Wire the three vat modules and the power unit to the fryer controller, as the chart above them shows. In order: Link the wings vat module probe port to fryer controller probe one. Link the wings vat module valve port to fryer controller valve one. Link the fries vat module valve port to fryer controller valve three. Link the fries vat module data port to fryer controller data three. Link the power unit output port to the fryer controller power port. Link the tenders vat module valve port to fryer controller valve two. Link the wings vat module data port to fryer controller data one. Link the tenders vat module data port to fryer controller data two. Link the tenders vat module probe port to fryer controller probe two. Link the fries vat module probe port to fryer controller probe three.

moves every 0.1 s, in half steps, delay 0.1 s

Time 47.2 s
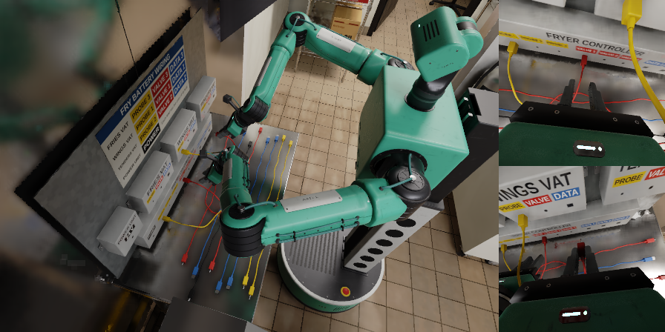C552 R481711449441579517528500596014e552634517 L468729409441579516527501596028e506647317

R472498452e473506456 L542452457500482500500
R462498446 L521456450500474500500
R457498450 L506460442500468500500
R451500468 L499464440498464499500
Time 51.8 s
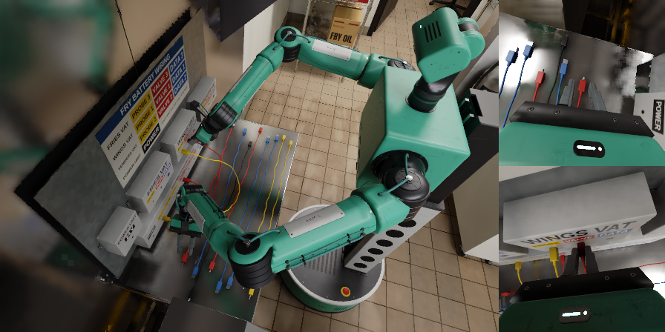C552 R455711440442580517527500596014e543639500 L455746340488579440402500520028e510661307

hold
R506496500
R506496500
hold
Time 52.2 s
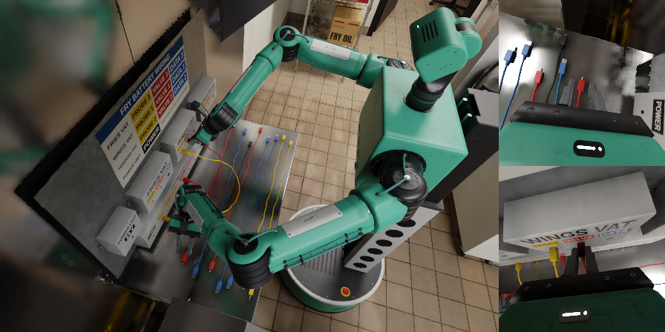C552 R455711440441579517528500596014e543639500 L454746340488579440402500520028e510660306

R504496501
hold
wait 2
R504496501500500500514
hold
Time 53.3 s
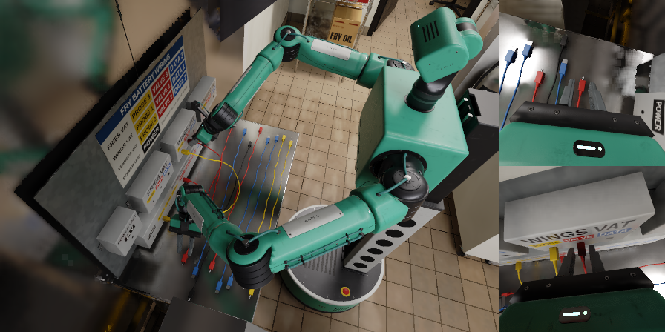C552 R456711440441579517527500596028e543639500 L455746340488579440402500520028e510660307

R535482492
R552478487
R568482489500504500500
R579490494500508500500
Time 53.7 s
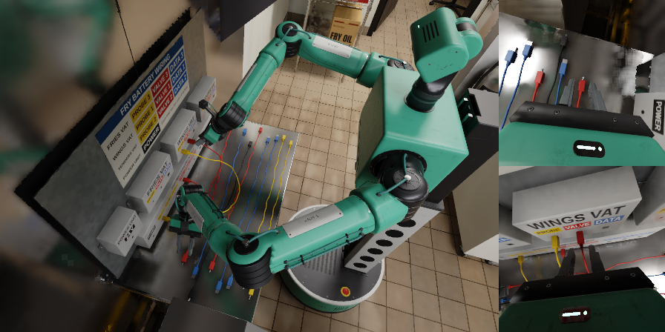C552 R466707437441579518528500596028e545635503 L455746340488579440402500520028e510660307

R581500512500516500500
R574508533500524500500
R566516550500530500500
R563518561499534498500
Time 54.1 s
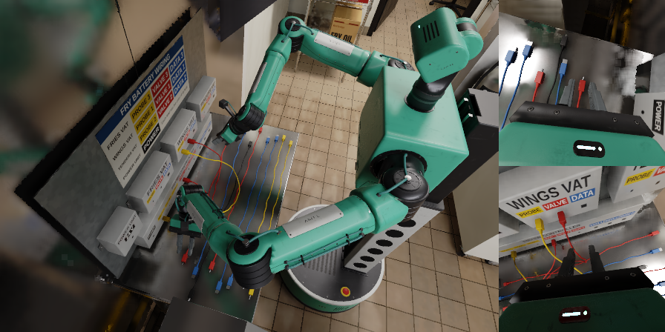C552 R480708441443578525541500591028e547634507 L455746340488579440402500520028e510660307

R558520564499536498500
R555520568502538499500
R548518572502538499500
R540516576500536500500
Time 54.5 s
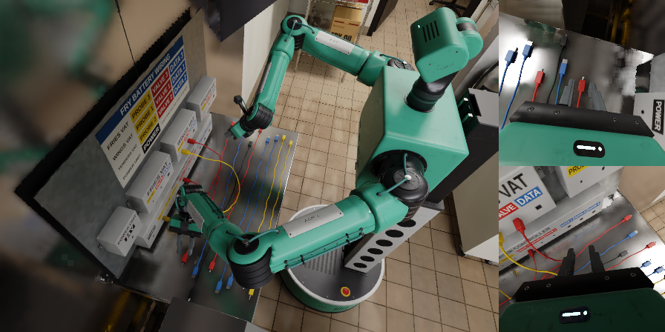C552 R494713457454579541567500575028e551636516 L455746340488579440402500520028e510660307

R534514582500536500500
R530514583500536500500
R530514581499536498500
R530514581499536498500
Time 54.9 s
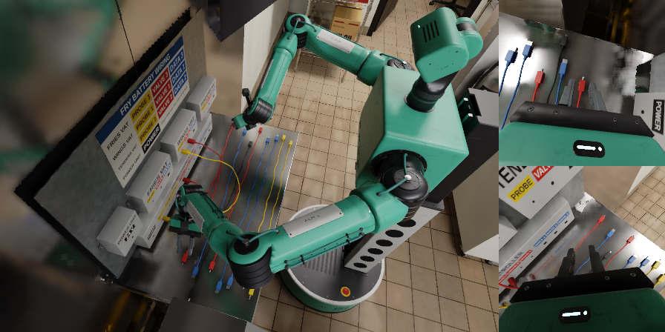C552 R500716475467579552584500554028e557639525 L455746340488579440402500520028e510660307

R522520577500536500500
R514528571500536500500
R501538562500536500500
R489548555500534500500
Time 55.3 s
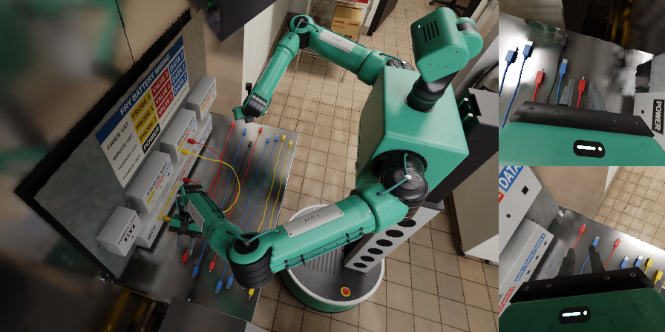C552 R503723491483579559596500528028e561644530 L455746340488579440402500520028e510660307

R481554551500534500500
R478556548501536502500
R478558548501536502500
R480558547500534500500
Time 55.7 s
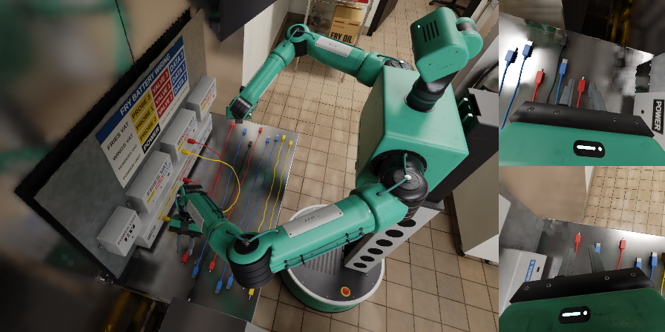C552 R498736502499579561600500501028e559653528 L455746340488579440402500520028e510660307

R482554545500532500500
R481550541501530502500
R485538529501524502500
R491526519500516500500
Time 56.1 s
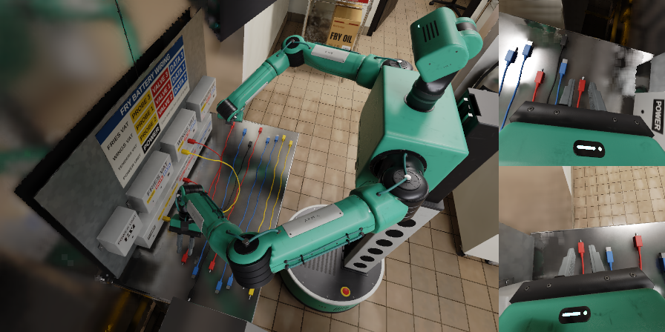C552 R494747511513579560598500478028e557661523 L455746340488579440402500520028e510660306

R497512511
R501502504499502502500
R502498501
R502498501500500500500
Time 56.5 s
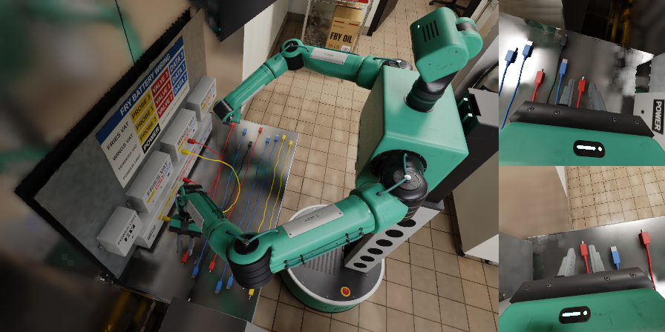C552 R493749512515579559597500475028e556663522 L455746340488579440402500520028e510660306

hold
R502500499 L500500500
R503512503500498500500 L500512500
R507528509 L498528499500502500500
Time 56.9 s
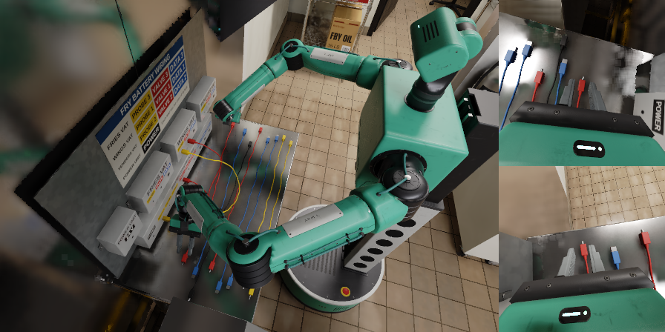C552 R493750512515579560597500475028e556663522 L454747340488579440402500520028e510661307

R507540509500498500500 L498538499
R504542505 L498540499
R502532501 L500534500501502502500
R502518499 L502518499
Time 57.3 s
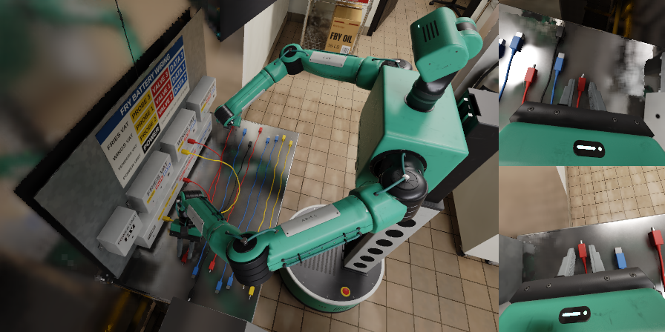C552 R494758514515579560597500476028e556667521 L453755339488579440402500521028e510665309

R502506499 L504506499
hold
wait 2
L502502501
L502506501
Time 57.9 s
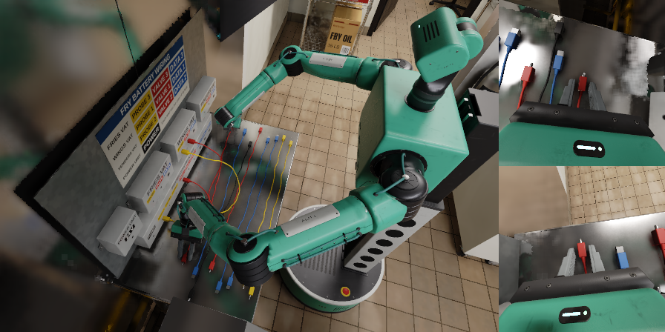C552 R494759514515579560597500476028e556669520 L454757339487579440402500521028e510667309

R502498499 L502498499
hold
L500498500
hold
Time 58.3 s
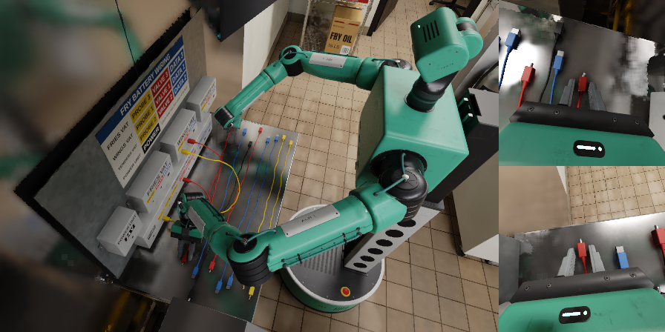C552 R494759514515579560597500476028e556669520 L454757339487579440402500521028e510667309

hold
hold
R502498501500500500472 L502498501500500500472
hold
hold
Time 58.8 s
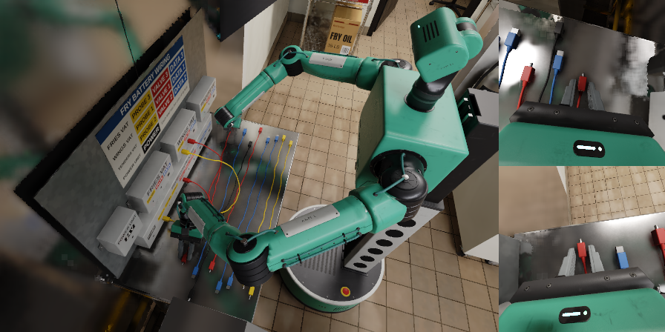C552 R494759514515579560597500476014e556669520 L453757339487579440402500521014e510667309

L502498499
R502496499 L502496499
R503490497 L502490501
R506480492 L502480506
R510466483500496500500 L505466511500504500500
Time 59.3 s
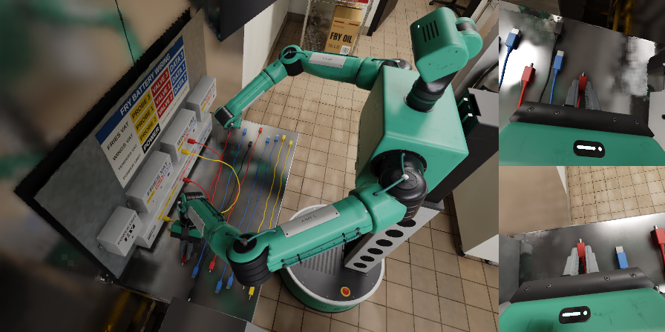C552 R494758513515579560597500476014e556667521 L454756340487579440402500521014e510666309

R511454472500490500500 L508458514500510500500
R512446463500480500500 L510454514498518501500
R513440457500474500500 L513454515500526500500
R513440452500470500500 L513456515500530500500e505470480
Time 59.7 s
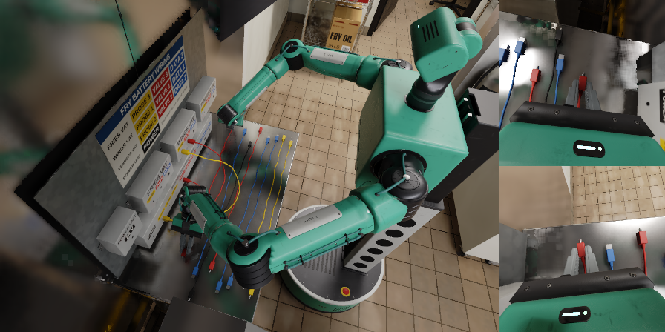C552 R495749508509579561599500485014e557662523 L455748342482579441404500529014e511662306

R513440451500466500500 L512458513500532500500e505468480
R510440449500466500500 L512460513500534500500e507474479
R510440449500466500500 L515460515500534500500e509472474
R512440449500466500500 L515456515500534500500
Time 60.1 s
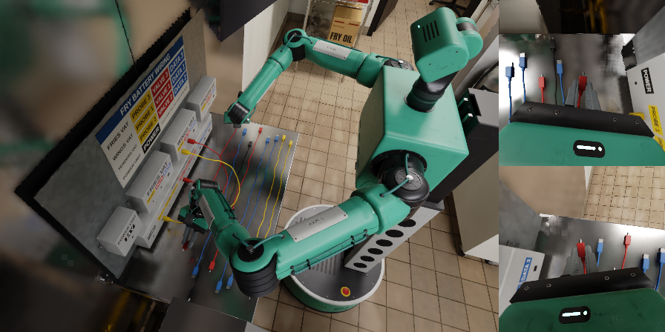C552 R498734495492579561599500513014e558651526 L457738346466579448416500554014e513654299

R514442448502466499500 L515458516500534500500
R510442447502466499500 L515456516500532500500
R507448444499466498500 L515458515500532500500
R499458438499466498500 L515460515500534500500
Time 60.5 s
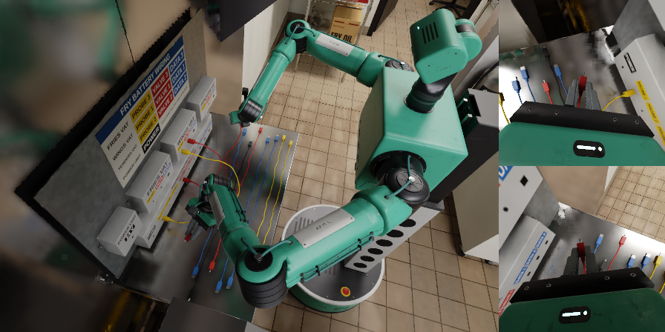C552 R500722483476579557592500539014e557643526 L460729349454579459433500574014e516649292

R493470433500464500500 L515460516500534500500
R483482428500464500500 L514460519500534500500e515476479
R478492423498466501500 L512460519501534502500e516476477
R475496422498466501500 L507464523500534500500e513480482
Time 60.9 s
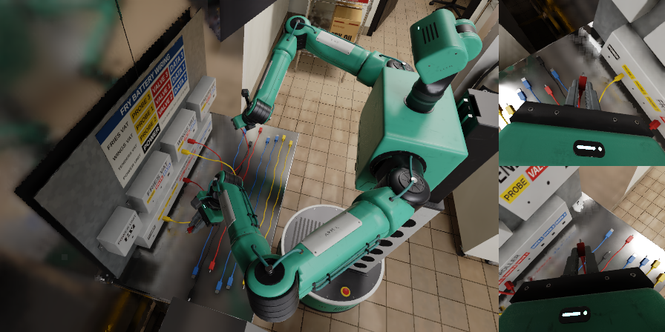C552 R498717470464579550580499560014e555640521 L463722353446579470452500588014e520645287

R475498422500464500500 L500468529500534500500
R473508429501464502500 L492476536500534500500
R470518438499466502500 L485476542500532500500
R465534450498466501500 L483478542500532500500
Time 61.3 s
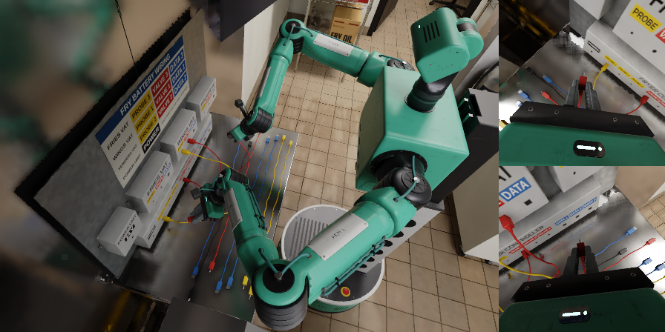C552 R492717453452579538561499579014e549639513 L462715359440579485476500597014e522641284

R459546460500464500500 L483480542501534502500
R457552467500466500500 L484480544501534502500
R457554473498472501500 L485478544500534500500e493486512
R454552486498480501500 L483478542500534500500e493484512
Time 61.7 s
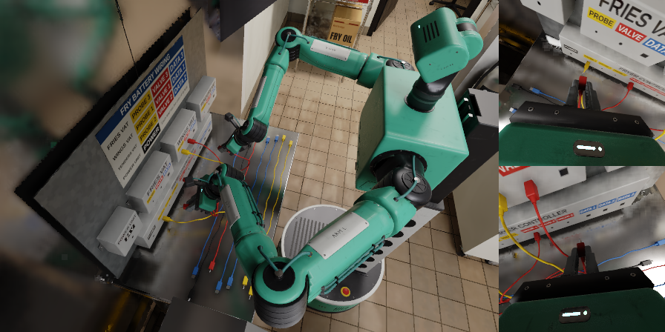C552 R483727442444579525539499592014e546644507 L458712368438579501501500600014e522640285

R452550501498486501500 L481482541500530500500
R451548510 L471488535500524500500
R451546516 L463494531500518500500
R451540518501500502500 L455502525
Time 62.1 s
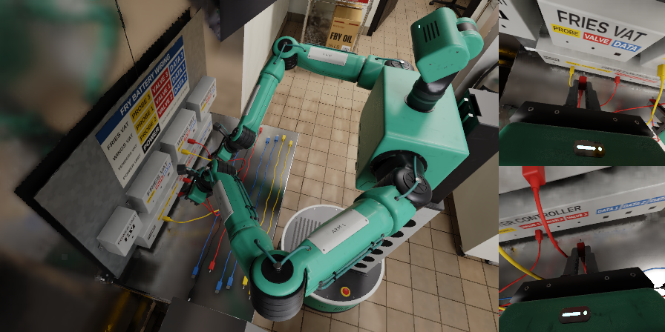C552 R472738441442579517528500596014e544652504 L452708376440579514524501597014e520637288

R457536517 L452504520
R470526513 L462502513e483500528
R484516509 L479502508e489496520
R495506506 L493498504
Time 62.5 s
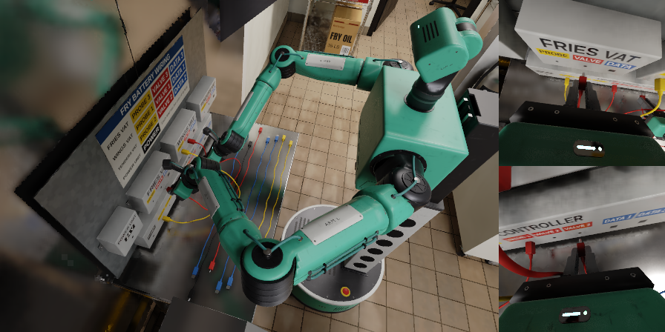C552 R461747444441579518528500596014e543659500 L442709381441579516527500596014e516637294

R501500502
hold
hold
L501498502
